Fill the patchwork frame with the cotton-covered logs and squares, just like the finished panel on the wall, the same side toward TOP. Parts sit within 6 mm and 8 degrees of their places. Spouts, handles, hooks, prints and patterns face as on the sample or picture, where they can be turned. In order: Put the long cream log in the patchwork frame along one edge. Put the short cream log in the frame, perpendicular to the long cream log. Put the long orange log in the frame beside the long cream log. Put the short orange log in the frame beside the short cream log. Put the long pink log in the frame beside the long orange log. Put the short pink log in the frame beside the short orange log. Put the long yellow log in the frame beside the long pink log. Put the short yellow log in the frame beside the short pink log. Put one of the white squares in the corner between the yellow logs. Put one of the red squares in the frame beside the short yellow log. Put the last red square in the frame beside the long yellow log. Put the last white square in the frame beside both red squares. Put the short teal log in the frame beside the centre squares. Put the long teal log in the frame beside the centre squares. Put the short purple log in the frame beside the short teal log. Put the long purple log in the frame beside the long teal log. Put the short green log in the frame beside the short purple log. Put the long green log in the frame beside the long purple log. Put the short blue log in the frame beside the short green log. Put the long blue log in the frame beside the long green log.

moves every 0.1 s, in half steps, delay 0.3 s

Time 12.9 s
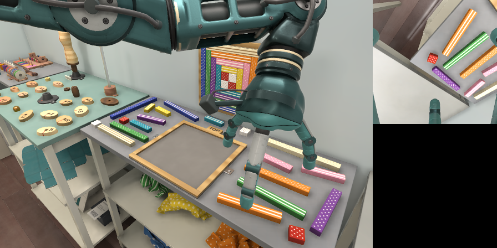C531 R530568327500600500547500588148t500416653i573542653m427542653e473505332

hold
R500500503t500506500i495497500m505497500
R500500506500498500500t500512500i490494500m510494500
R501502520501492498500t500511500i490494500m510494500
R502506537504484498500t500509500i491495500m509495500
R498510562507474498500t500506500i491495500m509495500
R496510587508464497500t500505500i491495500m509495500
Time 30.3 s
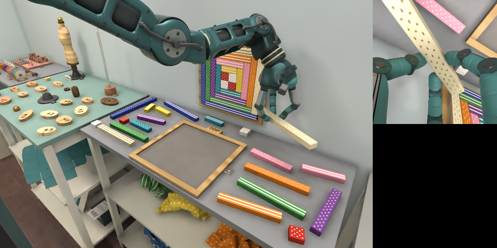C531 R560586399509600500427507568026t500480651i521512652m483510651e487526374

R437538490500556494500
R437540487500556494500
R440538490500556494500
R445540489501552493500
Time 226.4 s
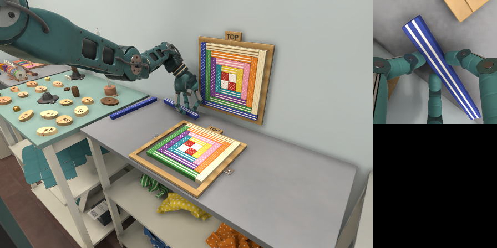C531 R498610463506600505407504535028t500478652i520512652m481511651e455545405

R493494408504494495500i487492494m511494495
R492498394507494495500t500508497
R493500384507494495500
R491500377505494494500
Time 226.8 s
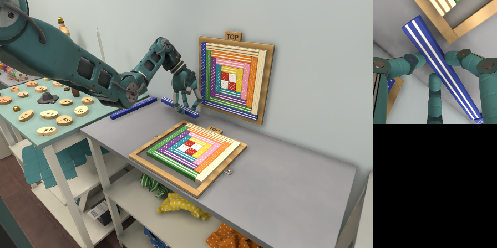C531 R497605451508599508406505532027t500478651i520512652m482511651e453560395

R491500374507492492500
R491500374507492492500
R492500373507492492500
R491500374505492494500
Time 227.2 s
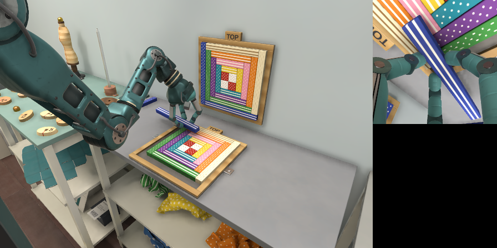C531 R496605426512598513404508528027t500478651i520512652m482510651e447578373

R491500374505492494500
R491500377507494492500
R491504383507494492500t500506497i488493494m508495496
R492508397504494493500t500504498i491495496m506497497
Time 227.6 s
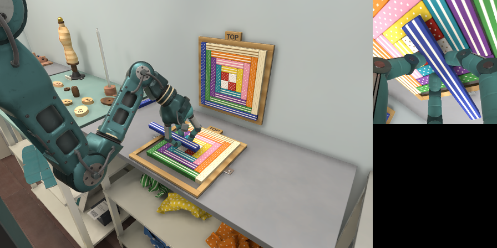C531 R494605399516597519403511523027t500478651i520512652m482510651e438587349

R494510425
R497512455501498498500
R499510480
R500506494
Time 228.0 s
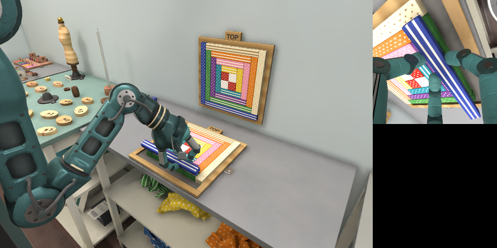C531 R493606375520595524403515519028t500478651i520512652m482511651e423589330

R500502500498500499500
hold
R500500500
hold
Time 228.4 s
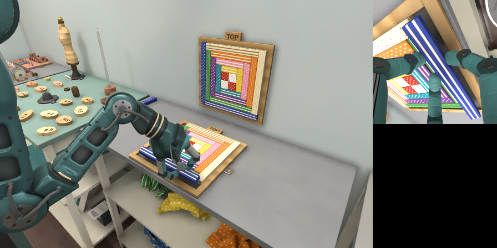C531 R492608371520595525403515518028t500478651i520512652m482511651e417588327

hold
R498500499
hold
R498504496502502501500
R498508496
R498508499
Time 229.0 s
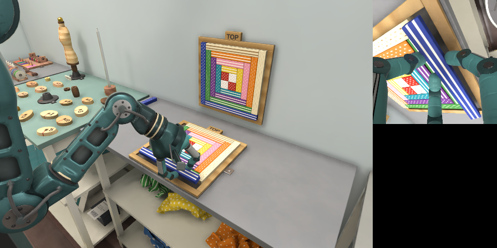C531 R492608371520595524403516518028t500478651i520512652m482511651e417588326

R502506501
R505504504
R505504504502500501500
R505504504505498504500
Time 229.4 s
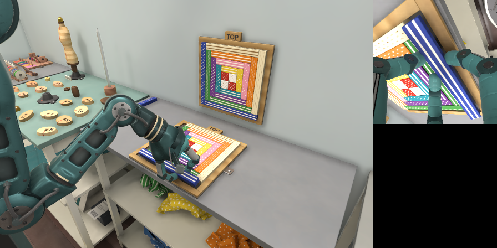C531 R492609371520595525403515519028t500478651i520512652m482511651e416587326

R504504501506498505500
R504504498508498507500t500505498i490494495
R507506498505498507500t500506498i488493495m508495497
R507506498502500504500t500507498i487493494m509495496
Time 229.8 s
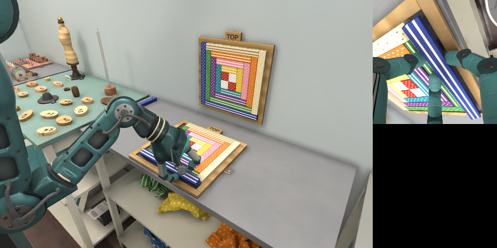C531 R493610372518595526403514519028t500478651i521512652m482510651e416588326

R504502498i487492494m510494495
R503500500497502497500
R502500501497500495500t500504498i492495496m506496497
R502500501497500495500t500501500i498499500m501500500
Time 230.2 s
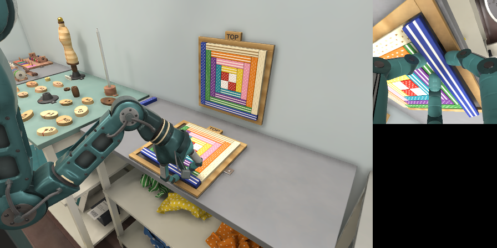C531 R493611371514595529402509518027t500479651i520512652m482510651e417588328

R502500501498500499500t500499500i501500500m499501500
Rt500498500i501501500m498501500
Rt500498500i501501500m498501500
Rt500497500i502501500m498501500
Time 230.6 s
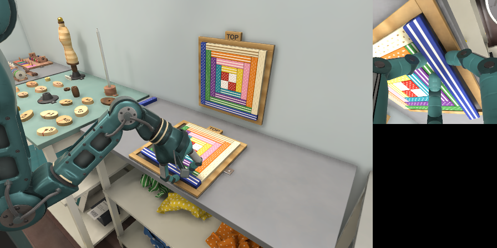C531 R493611371517595527403512519027t500479651i521512652m482510651e416588327

Rt500497500i503502500m497502500
Ri504502500
hold
Ri503502501
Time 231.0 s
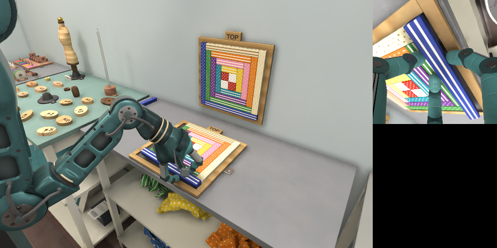C531 R494610371517595527402512519032t500476651i523513652m480512651e417588328

Ri503502501
hold
Ri504502501
hold
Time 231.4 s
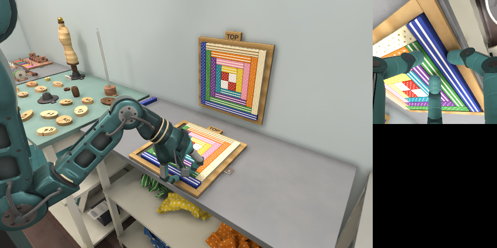C531 R494610371517595527402512519036t500474651i524514651m477513651e417588328

Ri504502502
R498500499
R498496499
R499490502i504502502
R498482509
R491478522498498499500t500499500i500500499m499501501
R478484550494494500500t500497501i498499499m498501501
R465492576493490502500t500497501m497502501
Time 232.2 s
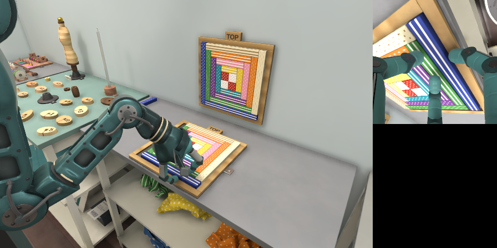C531 R493610371517595527402512519038t500474651i527515653m477513651e417588328

R455498599493488502500t500497501
R449500610490488502500
R446500615489488504500
R446500615490486505500
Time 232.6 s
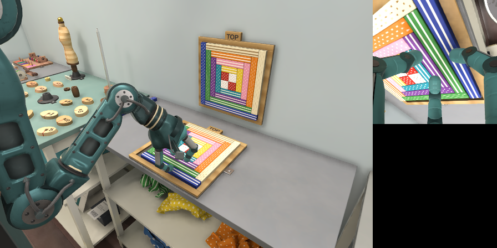C531 R489606381516596525402513514041t500472652i526515652m476514652e423589329

R446500615492486503500
R446500613492486503500
R445500614492486503500
R448500614492486506500
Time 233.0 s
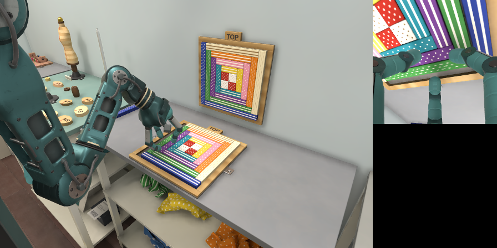C531 R477606404512598518401512505042t500471652i526515652m475515652e432589343

R448498614492486506500
R448498614492486503500
R445500614492486503500
R446500615493486505500
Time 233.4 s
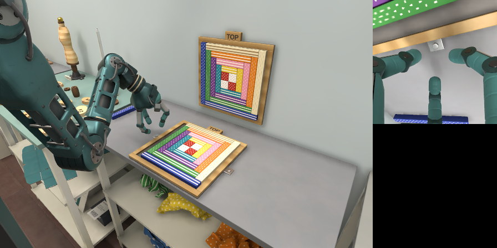C531 R465607429509599512401509494042t500471652i526515652m474515652e434584364

R448500614493486505500
R449500610493486505500
R454504598495488506500
R462506586496490505500
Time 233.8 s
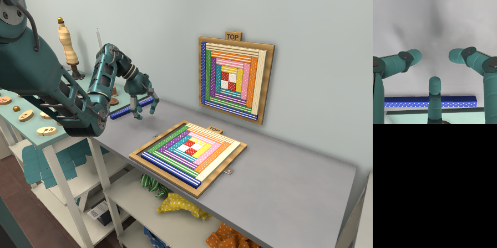C531 R454606453505600506402506483042t500471652i526515652m474515652e431573385

R472510566497492503500
R482514545500494503500
R491514522
hold
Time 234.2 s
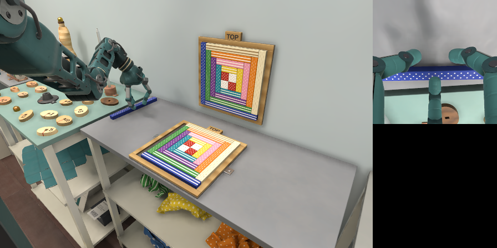C531 R443607474502600500403502474042t500471652i526515652m474515652e427555403

R500502500500500500500
hold
hold
hold
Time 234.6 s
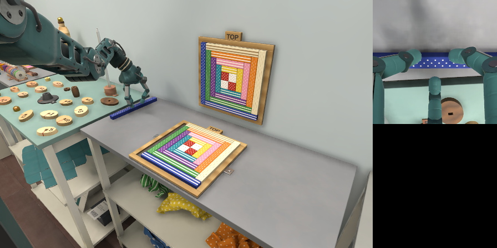C531 R440609480500600500404500472042t500471652i526515652m474515652e426547409

R503504500
R503508500
R502516501502500501500
R500522500t500502500i498499500m501499500
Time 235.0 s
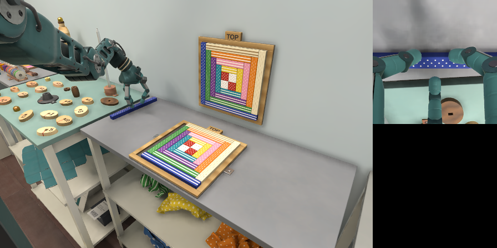C531 R440609480501600500404500472042t500471652i526515652m474515652e426546409

R500520500t500504500i496498500m503498500
R500512500i496498500
R500506500t500504500i496498500m503498500
R500502500t500504500i496498500m503498500
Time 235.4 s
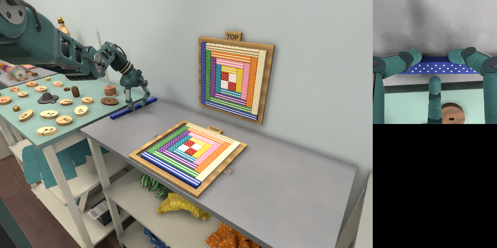C531 R441613480500600500404500472041t500472652i525515652m475515652e426546410

Rt500504500i496498500m503498500
Rm503498500
R500496500t500503499i496497498m504498499
R500488500t500506497i491495495m509495496
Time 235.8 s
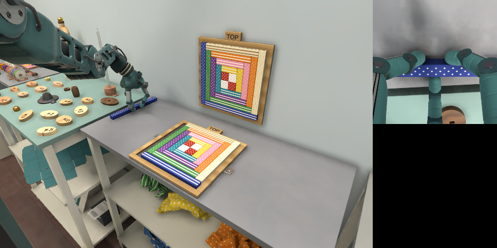C531 R441614480500600500404500472032t500476652i521512653m478513652e426545410

R501472498t500510495i486492493m513492493
R505460491498498499500t500509496i488493494
R518462471497498497500t500509497m514492494
R532472446495498496500m514492494
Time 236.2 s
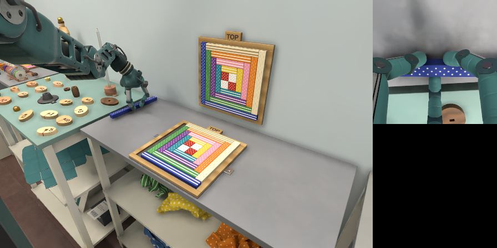C531 R441613480500600500404500472028t500479652i519511651m479512652e426546410

R547486419494498495500t500508497i489494495
R557496401494498492500
R561500394492496491500i489494495
R563500393489496491500i489494495
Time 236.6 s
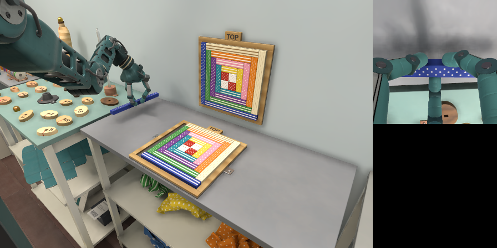C531 R445605472502600499405502470026t500480651i517510651m479512652e428555404

R563500393489496491500i489495495
R563500393491498489500i489495495m514491493
R564500394492498491500i489495495
R563502395491496492500i489495495
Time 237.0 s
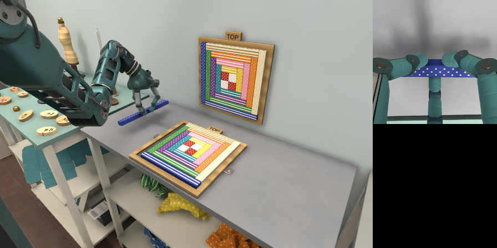C531 R459605450509599493406506468026t500480651i517510651m479512652e432571388

R556506406491496492500i489495496
R545508422492498493500i489495496
R528510450494500495500i489495496
R515510476i489495495
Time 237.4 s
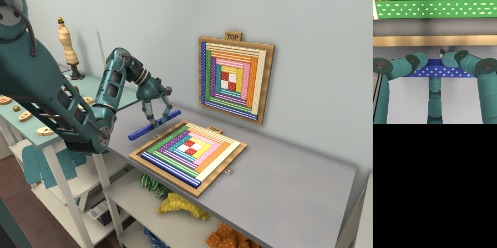C531 R473606427515598488407510465026t500480651i517510651m479512652e436580372

R507508492i489495495m514491493
Ri489496495m514491493
Ri488496495m514491493
Ri488496495m514491493
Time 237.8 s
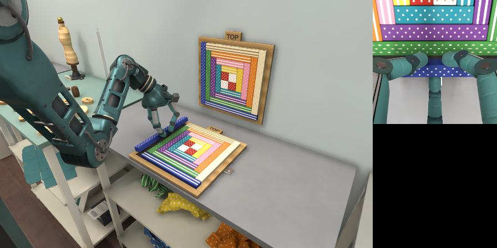C531 R478608417518597485407512464026t500480651i517510652m479512652e436584363

Ri488496495m514491493
Ri488496495m514491493
Ri488496495m514491493
R497500500i488496495m514491493
R497500500500498500500i488496495m514491493
R494504500i488496495m514491493
R494506500i488497495m514491493
R497508500i488497495m515491493
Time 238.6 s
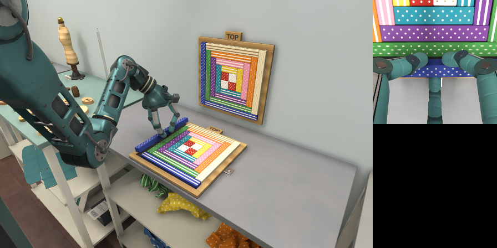C531 R478608418518597485407512464026t500480651i517510652m479512652e436584363

R500508500i488497495
R503508497i488497495
R505506497i488497495m514491493
R505502497497500500500t499507497i488497495m514491493
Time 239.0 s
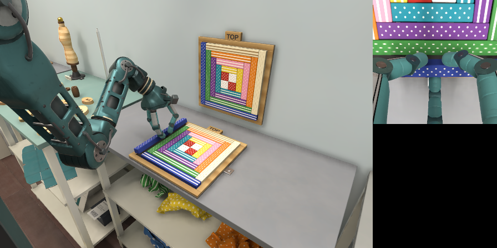C531 R477609418518597485408512463026t500480651i517510652m479512652e436584362

R504500498496502502500t500508497i488493494m513492494
R503500500495502503500
R503500503496500505500
R505500504497500503500
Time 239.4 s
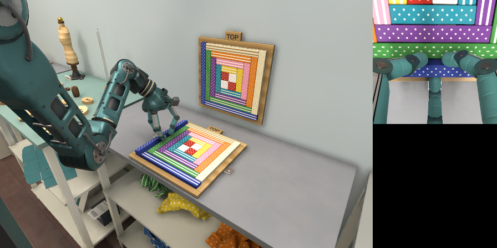C531 R478610417518597484408511463026t500480651i517510652m479512652e436584362

R505500504
R502500501501500498500
R500500500503500497500t500506498i491495496m510494496
R500500500503500497500t500502499i497498499m504498499
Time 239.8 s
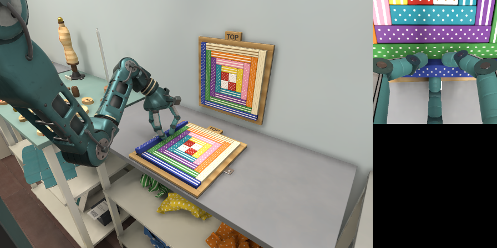C531 R479610418516597481407508464025t500481651i517510652m479512652e437584364

Rt500499500i501500500m499500500
Ri501501500
R500500500t500498500i502501500m499501500
Rt500498500i502501500m499501500
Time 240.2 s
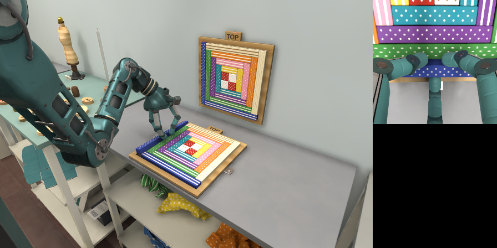C531 R479610418517597482407510464026t500480652i517510652m479512652e437584364

Rt500494500i505503500m496502500
Rt500494500i505503500
Rm498501499
Rt500497501
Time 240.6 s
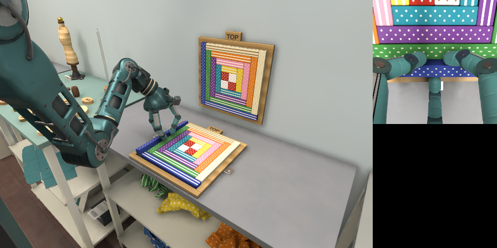C531 R479610418517597483407510464032t500478652i520511652m476514653e437584364

Rm501499500
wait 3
R500494500i501500500
R500488500
R497474503502500501500
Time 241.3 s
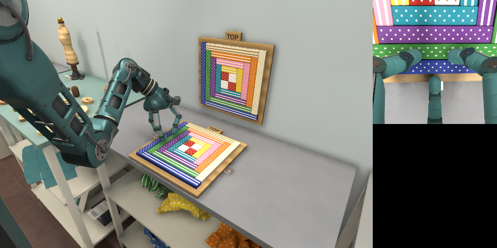C531 R479610418517597483407510464041t500471653i524514652m475514652e437584364

R495462509503500503500
R482450527508500507500
R468442546511500512500t500497500i502501500m498501500
R456434562515500516500t500492500i507504500m493504500
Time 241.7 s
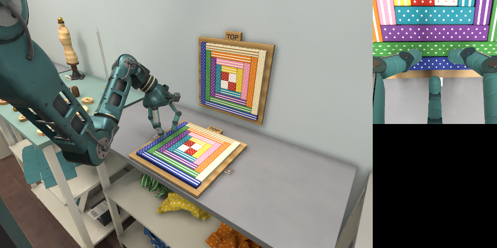C531 R478606418517597483407510464041t500471653i525514652m475514652e437583365

R451432571517500517500t500487500i512507500m488507500
R457440561515500516500t500489500m489506500
R466454548512498513500
R482474527509500508500
